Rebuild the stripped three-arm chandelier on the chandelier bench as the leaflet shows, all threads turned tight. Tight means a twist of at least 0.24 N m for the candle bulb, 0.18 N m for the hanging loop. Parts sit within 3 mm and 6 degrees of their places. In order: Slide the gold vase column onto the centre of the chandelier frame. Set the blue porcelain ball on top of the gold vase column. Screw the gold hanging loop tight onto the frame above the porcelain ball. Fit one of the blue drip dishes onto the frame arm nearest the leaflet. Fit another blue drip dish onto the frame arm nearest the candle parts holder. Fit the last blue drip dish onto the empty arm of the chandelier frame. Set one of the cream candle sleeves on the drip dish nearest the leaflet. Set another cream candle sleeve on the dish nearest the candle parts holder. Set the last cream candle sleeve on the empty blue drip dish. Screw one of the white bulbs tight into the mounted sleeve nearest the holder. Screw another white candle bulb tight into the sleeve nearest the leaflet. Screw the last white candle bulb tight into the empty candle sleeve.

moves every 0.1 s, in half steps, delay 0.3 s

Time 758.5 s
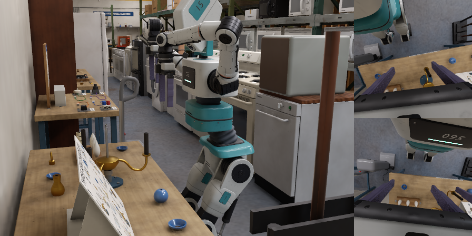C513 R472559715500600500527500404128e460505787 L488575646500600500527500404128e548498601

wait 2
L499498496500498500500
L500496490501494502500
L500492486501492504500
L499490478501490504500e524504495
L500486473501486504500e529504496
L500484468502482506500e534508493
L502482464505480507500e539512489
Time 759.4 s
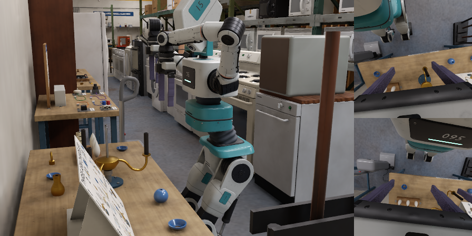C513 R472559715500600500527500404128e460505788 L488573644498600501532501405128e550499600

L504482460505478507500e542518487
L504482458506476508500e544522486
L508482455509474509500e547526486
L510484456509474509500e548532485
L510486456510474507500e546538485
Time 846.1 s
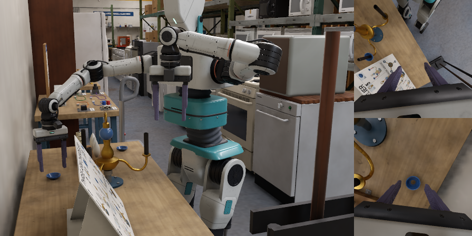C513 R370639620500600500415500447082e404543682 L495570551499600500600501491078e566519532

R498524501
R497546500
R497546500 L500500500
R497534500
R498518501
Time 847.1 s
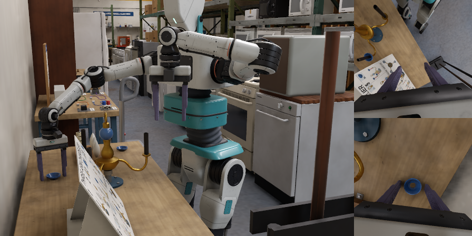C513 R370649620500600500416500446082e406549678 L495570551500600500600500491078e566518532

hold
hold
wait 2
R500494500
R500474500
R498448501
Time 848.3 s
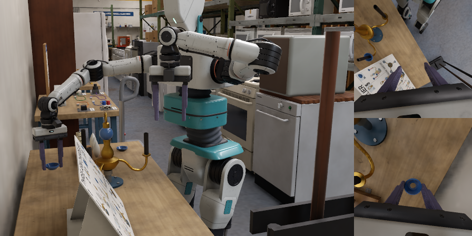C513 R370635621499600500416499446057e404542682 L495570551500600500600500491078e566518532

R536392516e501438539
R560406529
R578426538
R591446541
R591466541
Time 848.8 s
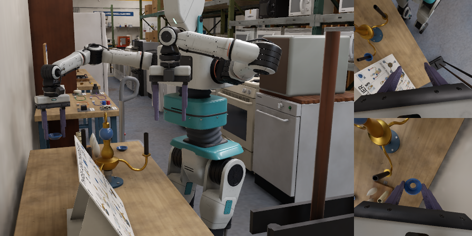C513 R376603623499600499416499446057e402524691 L495571551500600500600500491078e566519532

R573488534
R553506523
R531518512
R512524504
R503518500
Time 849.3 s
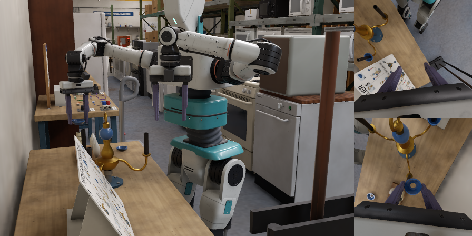C513 R398593633499600499416499446057e403517707 L495570551500600500600500491078e566519532

hold
hold
hold
hold
hold
R501504502
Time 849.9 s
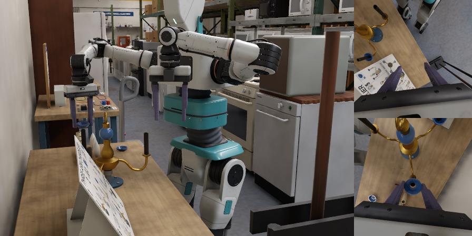C513 R400597634500600500416500446057e403518708 L495570551500600500600500491078e566519532

R501508502
R500510500
R500510500
R500510500
R500508500e500496497
R500508500
R502506499
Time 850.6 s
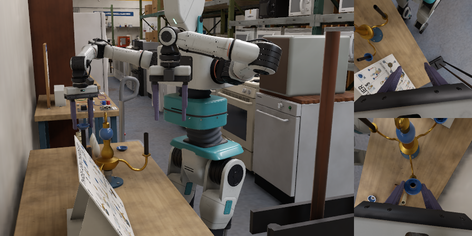C513 R400599634500600500416500446057e403519708 L495570551500600500600500491078e566519532

hold
hold
R500500500
hold
R500510500
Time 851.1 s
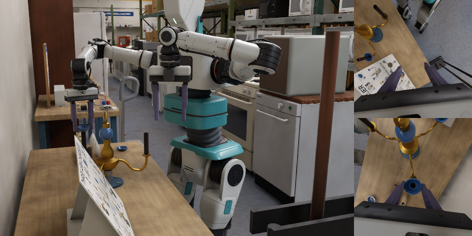C513 R401600634500600500416500446057e403519708 L495570551500600500600500491078e566519532

R500528500
R500548500
R500562500
R500566500
R500560500
R500546500
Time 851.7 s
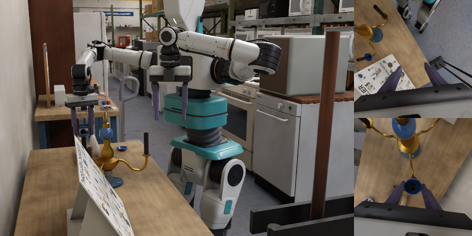C513 R401608634500600500416500446057e402521707 L495570551500600500600500491078e566519532

R500530500
R500516500
hold
R500500500500500500521
hold
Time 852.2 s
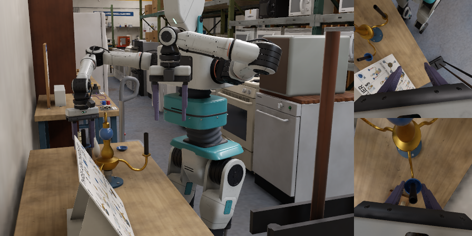C513 R401621634500600500416500446057e401528705 L495570551500600500600500491078e566519532

hold
hold
hold
hold
hold
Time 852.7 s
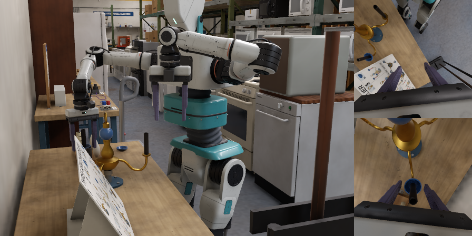C513 R401621634500600500416500446078e401528705 L495570551500600500600500491078e566519532

hold
R500476500e502480503
R500448500500502500500e504468509
R502418506501504502500
R505404514503506500504
R508418531504514502500
R514448554507526503500
R523488577511538502500 L500500500
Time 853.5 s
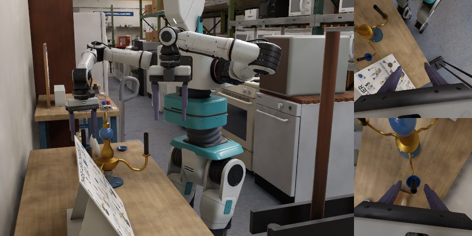C513 R401608635499600500415499448078e402522707 L495570551500600500600500491078e566519532

R527522596515546504500
R531540606515550504500
R533548609516552501500e516520564
R534550611517552500500
R535548608517552500500
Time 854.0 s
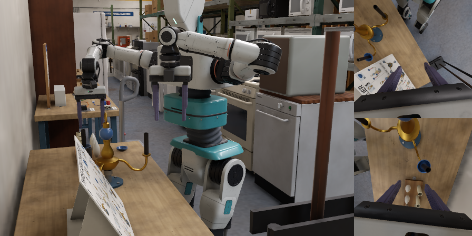C513 R406602655498600509402500478082e405519720 L495571551500600500600500491078e566519532

R536550609518552497500e531550574
R536550609515552494500
R538550608515552494500
R538548605515552494500
R539546603514552492500
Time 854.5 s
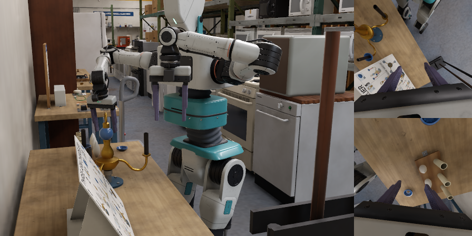C513 R416616685507597523404500529082e412529740 L495571551500600500600500491078e566519532

R535546598513548491500
R528548578510538493500e546508541
R519548555507528495500e523496523
R511542529503516498500e502494503
R504530509
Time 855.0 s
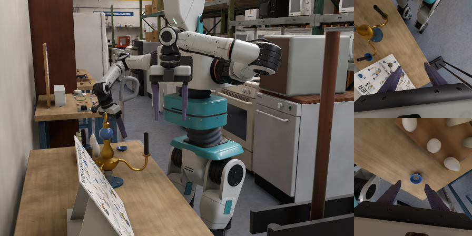C513 R427629713527592527429500570082e429538760 L495570551500600500600500491078e566519532

R498514501500500500500
hold
hold
R502500499
hold
